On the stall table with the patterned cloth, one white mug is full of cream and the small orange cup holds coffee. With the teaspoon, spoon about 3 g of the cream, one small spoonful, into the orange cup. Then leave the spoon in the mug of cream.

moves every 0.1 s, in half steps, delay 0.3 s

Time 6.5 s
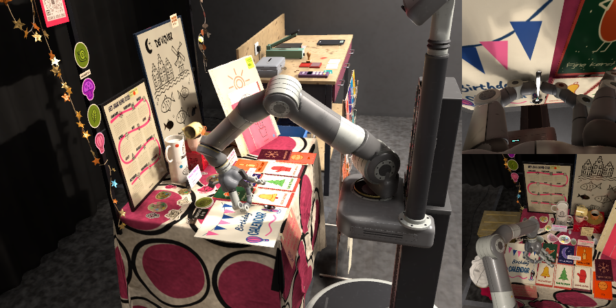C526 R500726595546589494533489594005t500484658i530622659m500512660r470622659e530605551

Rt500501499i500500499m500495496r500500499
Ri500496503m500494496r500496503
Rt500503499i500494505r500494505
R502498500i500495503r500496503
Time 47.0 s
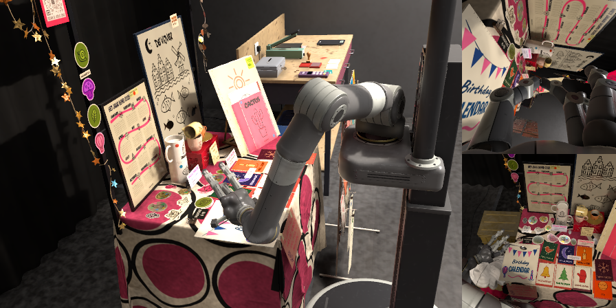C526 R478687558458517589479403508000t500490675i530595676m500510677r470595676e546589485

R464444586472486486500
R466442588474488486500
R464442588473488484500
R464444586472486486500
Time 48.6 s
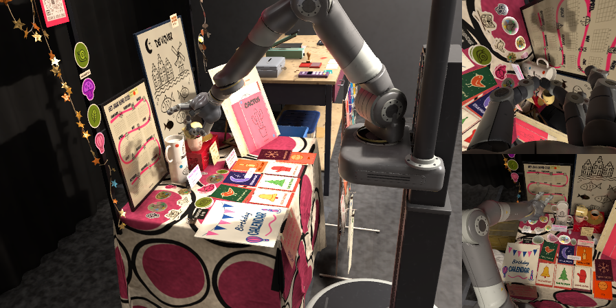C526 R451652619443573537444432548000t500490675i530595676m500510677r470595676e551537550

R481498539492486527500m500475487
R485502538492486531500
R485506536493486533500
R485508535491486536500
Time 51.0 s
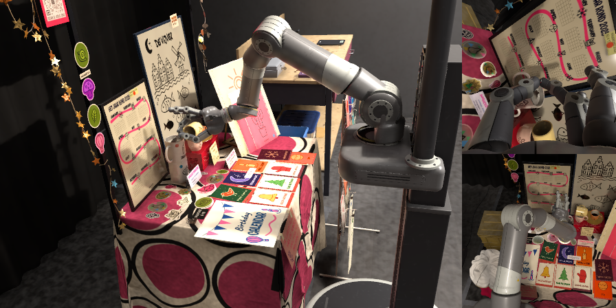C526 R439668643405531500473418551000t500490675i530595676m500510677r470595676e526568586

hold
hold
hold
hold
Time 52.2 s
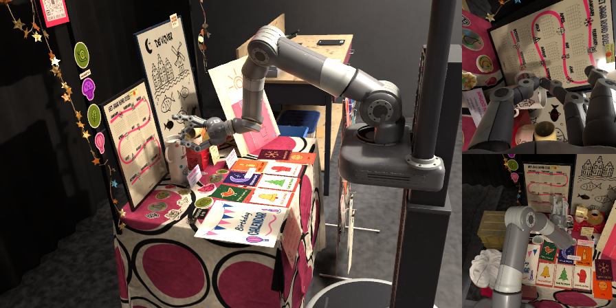C526 R441674640402518504485406531000t500490675i530595676m500510677r470595676e523576588

R545462558507502523500
R559448615497500508500
R563484673520500497500e539530575
R559520698533498491500e533574576
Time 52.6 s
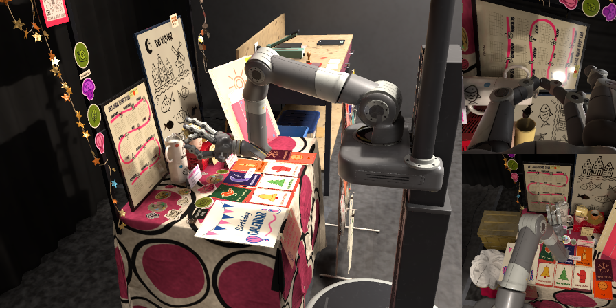C526 R446677640401487507513401492000t500490675i530595676m500510677r470595676e520594599

R554532668521498489500e536572570
R550532622496500488500e536552555
R531538562464500489500e525528533
R511538521439498486500e512504512
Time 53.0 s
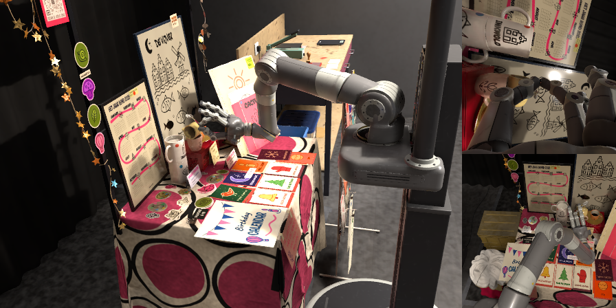C526 R459675677401488504511403480000t500490675i530595676m500510677r470595676e529600615

R500506512423496481500e506470499
R497468519417496473500
R492448525424500466500
R484448527436502463500
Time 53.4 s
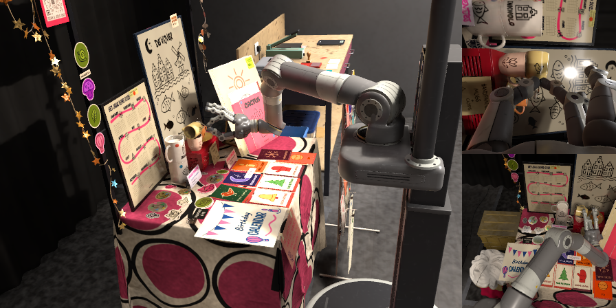C526 R464682689400497504503400504000t500490675i530595676m500510677r470595676e535608624

R481462523455502468500
R488480516475500479500
R495492509490500489500
R498498502497500496500
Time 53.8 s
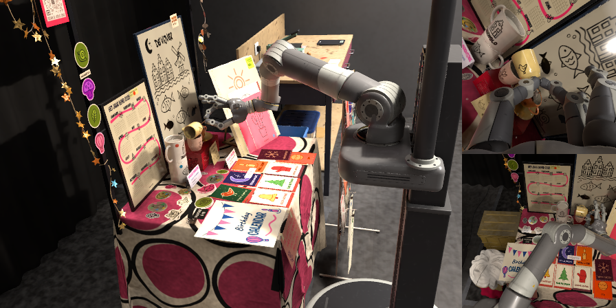C526 R462673695403524497480423561000t500490675i530595676m500510677r470595676e536594621

hold
hold
hold
hold
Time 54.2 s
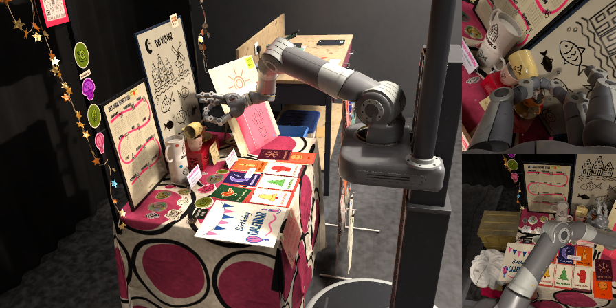C526 R460671696405531495474430567000t500490675i530595676m500510677r470595676e536592621

hold
hold
hold
R502490498507500503500
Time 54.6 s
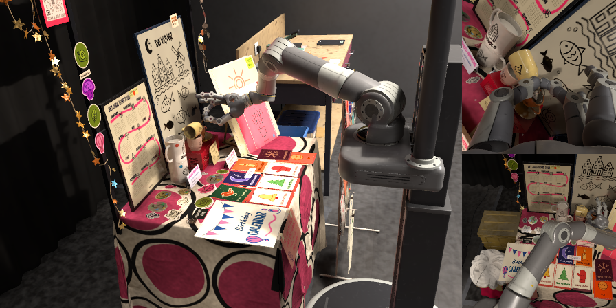C526 R461672696405530495474430567000t500490675i530595676m500510677r470595676e536592621

R505480493515498506500e495490491
R508470489522494511500e496486488
R508464485528494512500
R503460475526496510500
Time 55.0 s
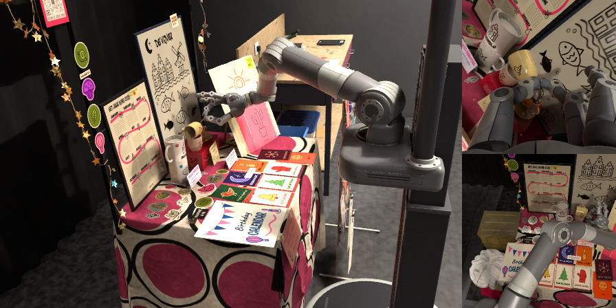C526 R461670696404529496475427564000t500490675i530595676m500510677r470595676e536591620

R495458462521496509500
R482456442517500504500
R471458427512504498500
R466462416507504495500e471444413
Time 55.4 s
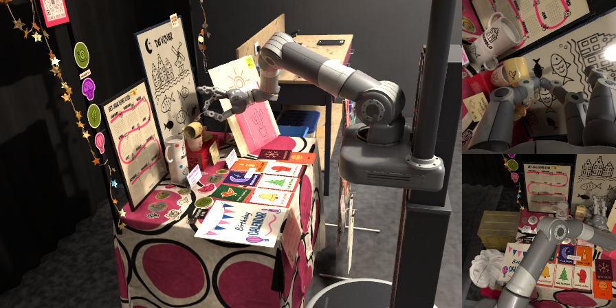C526 R462662691403522497479415548000t500490675i530595676m500510677r470595676e535586617

R463470412503504495500e475452411
R459486413504502497500e480464420
R459500413e482476430
R459510411500500500500e483484436
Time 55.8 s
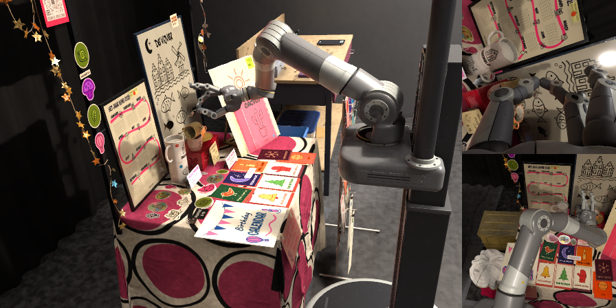C526 R456653675403523502479411541000t500490675i530595676m500510677r470595676e530574602

R459514411e485488439
R460516415e488492443
R463520422498500498500e487498451
R473534451493500495500e486510474
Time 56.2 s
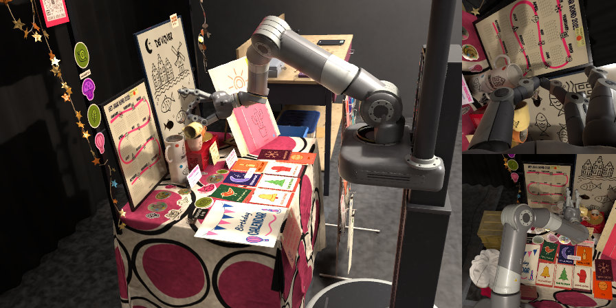C526 R447654655403524503479411541000t500490675i530595676m500510677r470595676e526568585

R486546484489500493500e486522500
R493550507487500492500e486530516
R494550513487498492500
R492544511489498492500
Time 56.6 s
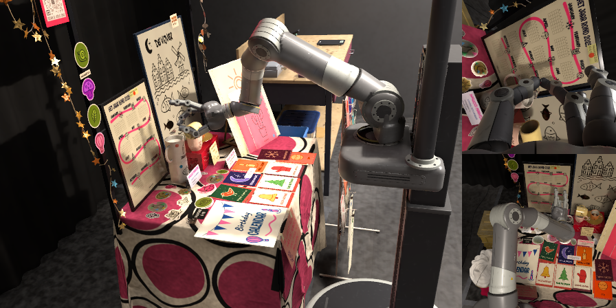C526 R440660641404527502477413544000t500490675i530595676m500510677r470595676e523568575

R494536513491500491500
R497518508
R500504502498500498500
hold
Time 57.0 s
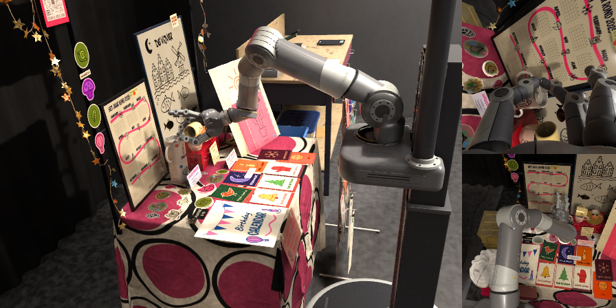C526 R438670644405532499472419551000t500490675i530595676m500510677r470595676e521575580

hold
hold
hold
hold
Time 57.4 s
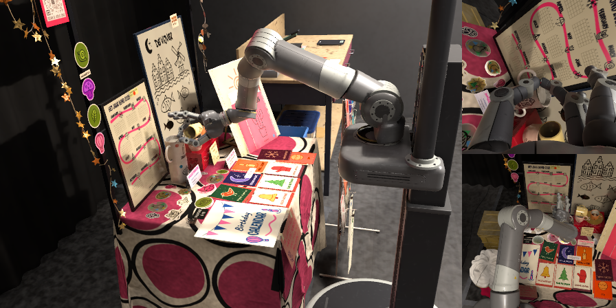C526 R438672645406534498470421553000t500490675i530595676m500510677r470595676e520576581

hold
hold
R509510480527500518500e489518492
R521518465551500535500e481540495
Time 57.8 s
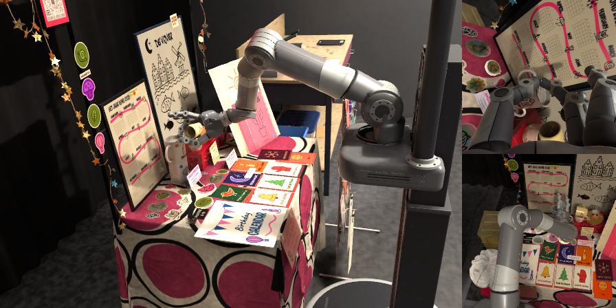C526 R438672645406534498470421553000t500490675i530595676m500510677r470595676e520576581

R527526460561500542500e480558513
R522530473569500547500
R518538485574502550500
R527510518548502540500
